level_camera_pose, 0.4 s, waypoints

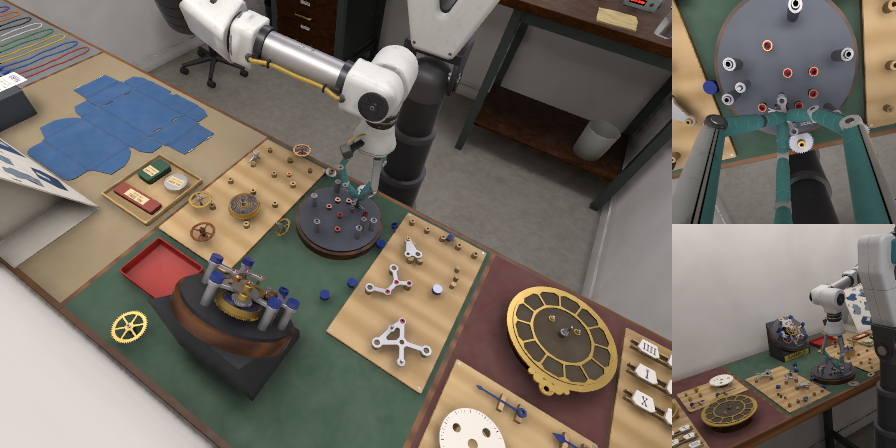R 103 620 562, -5 100 -1, -25 0 97, 1, tips 0 -4 198, 8 5 199, -7 2 198. Camera 1547, 6 79 61, 100 -8 0
R526655390495600499475500597001t500500500i500500500m500500500

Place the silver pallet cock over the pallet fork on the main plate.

R525656390495600499475500597000t500508497i488493495m512495495
